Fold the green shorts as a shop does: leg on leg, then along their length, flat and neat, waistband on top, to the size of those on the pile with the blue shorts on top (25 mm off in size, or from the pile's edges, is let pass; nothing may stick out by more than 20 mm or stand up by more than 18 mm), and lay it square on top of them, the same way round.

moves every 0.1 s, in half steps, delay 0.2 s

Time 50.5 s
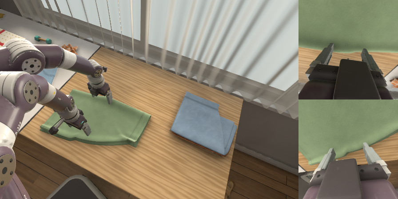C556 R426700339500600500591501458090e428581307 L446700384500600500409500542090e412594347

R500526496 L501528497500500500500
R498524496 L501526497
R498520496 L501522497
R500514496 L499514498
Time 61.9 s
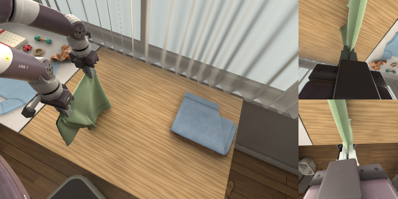C556 R430646332500600499596500473009e430538285 L443647379501600500404501526009e403550337

hold
R498498496
L500498496
hold
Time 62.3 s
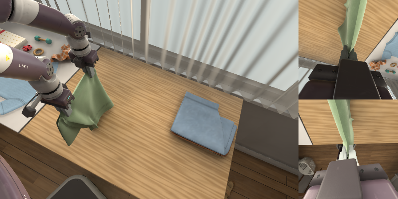C556 R430646332500600499597500474009e430537285 L443646379501600500403501526009e403550337

hold
R500498496
hold
hold
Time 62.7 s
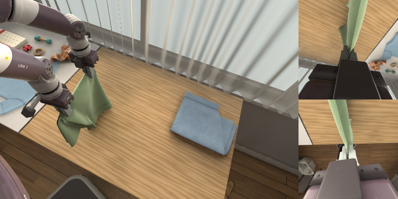C556 R430646332500600499597500474009e430537285 L443647379501600500403501526009e403550337

hold
hold
hold
hold
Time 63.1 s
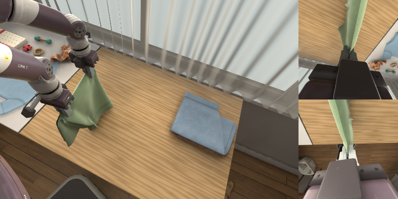C556 R430646331500600499597500474009e430537285 L443647379501600500403501526009e403550337

hold
hold
hold
hold
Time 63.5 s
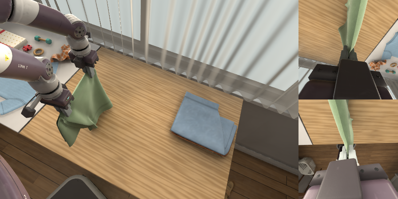C556 R430646331500600499597500474009e430537285 L443647379501600500403501526009e403550337

hold
hold
hold
hold
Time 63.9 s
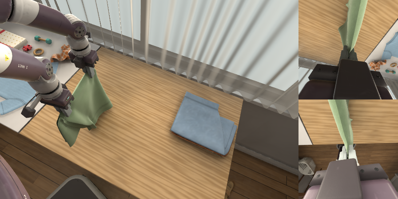C556 R430646331500600499597500474009e430537285 L443647379501600500403501526009e403550337

hold
hold
hold
hold
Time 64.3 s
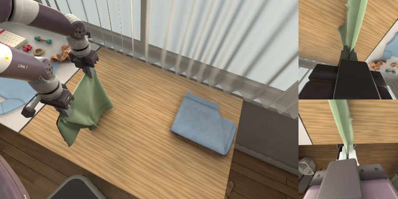C556 R430646331500600499597500474009e430537285 L443647379501600500403501526009e403550337

hold
hold
hold
hold
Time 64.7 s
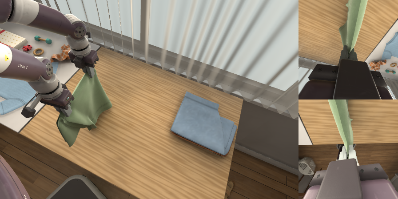C556 R430646331500600499597500474009e430537285 L443647379501600500403501526009e403550337

hold
hold
hold
hold
hold
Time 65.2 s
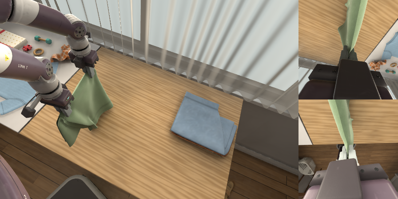C556 R430646331500600499597500474009e430537285 L443647379501600500403501526009e403550337

hold
hold
hold
L499496498501498502500
R506498495500492500500 L495494498501492502500
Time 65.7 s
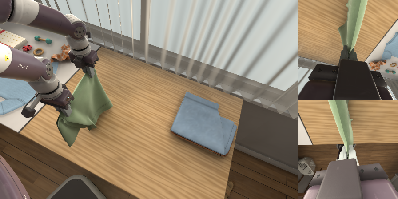C556 R430646331500600499597500474009e430537285 L443647379501600500403501526009e403550337

R513496494502486499500 L493492499501486502500
R518494491503482501500 L488492499500482500500
R521494492500482500500 L488494499500480500500
R521496494500480500500 L487494497500480500500
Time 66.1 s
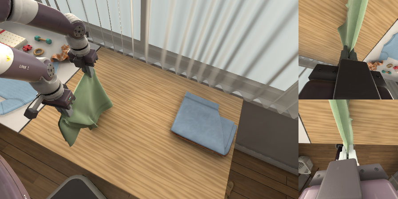C556 R432646331500600500598500481009e431537285 L442646379500600500402500519009e403550337

R522496495500480500500 L487494497500480500500
R522494495500480500500 L486494498500478500500
R523492497500478500500 L487492497501478502500
R526492498500476500500 L487492497501478502500
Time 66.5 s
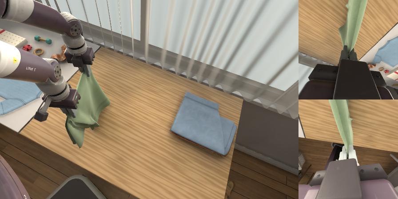C556 R437645330500600500600500495009e434536284 L439645379500600500400500504008e401548337

R527494500500476500500 L487492497500478500500
R528494502499476498500 L487492497500476500500
R529492503501476497500 L487492497500476500500
R527492504501476497500 L487492497501476497500
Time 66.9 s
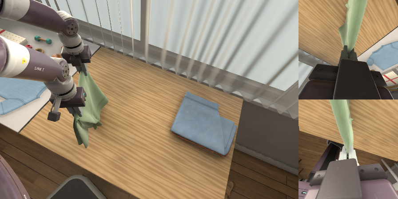C556 R442644330500600500599500513009e437536284 L436644379500600500401500487008e400547337

R530494507501476497500 L487492497501474497500
R531494509502474495500 L489492496501474497500
R530492512502474495500 L492492497502474495500
R532492515503476492500 L493492499504474494500
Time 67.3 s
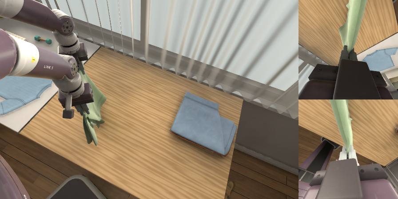C556 R449643332501600501595499530009e440537284 L433643379501600501405501469008e398545336

R533492517504476491500 L493490499505474493500
R532492520506474490500 L493490499504476491500
R531492522506474490500 L496490502506476490500
R533492526508476489500 L499492503508476489500
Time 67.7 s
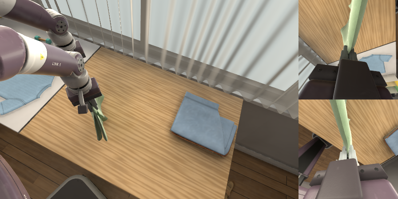C556 R456642336506600503588493548009e442537284 L432642380506600504413507452008e395542335

R534492528510476488500 L500492504510476488500
R533490530511476486500 L503490505510476488500
R533490530512478485500 L504490504512478487500
R532490533513478487500 L506490508513478487500
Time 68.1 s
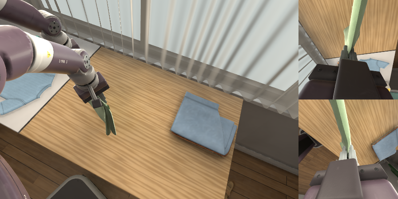C556 R463641342513599511577483562009e444538285 L432641381513599511424517438008e392540333

R533490535516478487500 L507490510513480487500
R532490537517480489500 L510490511515480486500
R531492538519480493500 L513490512517482485500
R527492540522478495500 L513490512515484486500
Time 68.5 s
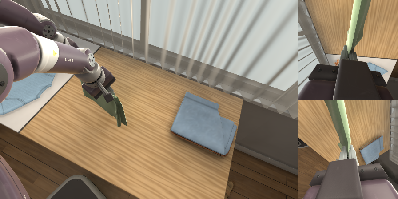C556 R470639350520595523563470571009e445539286 L434639383520595523437530429008e391537330

R525490541525478496500 L516490514514486484500
R527490540525480496500 L519492515515488481500
R530490541526482494500 L519492515514490479500
R531488540525486487500e511508504 L518490518515492481500e496514496
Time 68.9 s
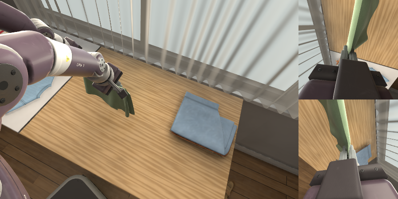C556 R476638358519591538552458575009e449541286 L436638386526590534448543426008e390537328

R529488539521490485500e513512509 L521490519513492482500e490530485
R528488537521492485500e505508509 L521490519514494484500e484546477
R529490535522494487500e507508505 L522490521517496485500e481558471
R528490533522496487500e513518512 L522492521518496487500e478576464
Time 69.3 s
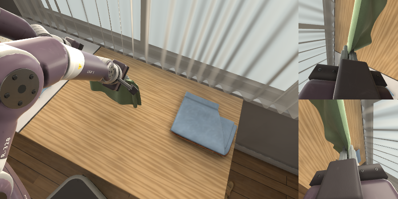C556 R483637368521581555539441571008e453544287 L442637391537581546461558429008e389540327

R526490534521496487500e511520512 L521492519520494490500e478586460
R523492529519498488500e509522513 L516494519522490495500e486582467
R522496525519500488500e509522513 L511496521524488499500e499562480
R521498523517502489500e509524513 L511496526524486499500e510546493
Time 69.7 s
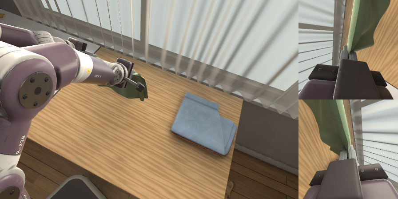C556 R489635376526570567530429563008e455547290 L446636396541571557469570436008e385555320

R522496522517502489500e509524513 L514496527524486499500e519536502
R522496521518502491500e509526513 L515494526524488499500e521532505
R519496520516504492500e506524513 L516492523521492496500e517530507
R518498518513504491500e506526513 L517494521518496495500e513530507
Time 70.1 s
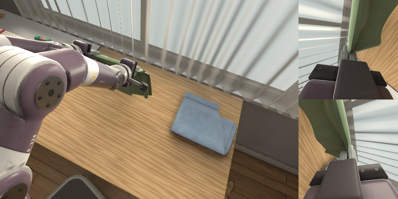C556 R494635381531559574524419554008e457552292 L449636402536560571475580445008e386565318

R515496517513502491500e506524513 L516496519515500495500e511528508
R513496513513502494500e507522510 L513496516515500495500e509526509
R514498511511502495500e507522510 L512496514513500495500e508526507
R514496511511500495500e508522507 L513496512511500495500e508524507
